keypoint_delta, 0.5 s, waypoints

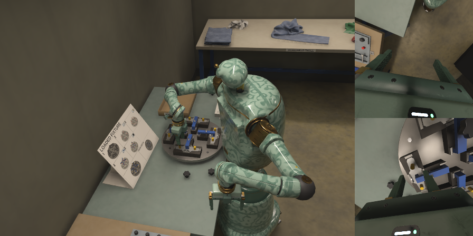R -88 1166 1321, 1 100 1, 40 -1 92, 48. L 106 1081 786, 0 100 0, 100 0 -8, 110. Base. Camera 2126, -6 61 79, 100 9 0

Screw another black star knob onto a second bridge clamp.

R512519409556500499446501499 L500500500500500500500500500 B500500500
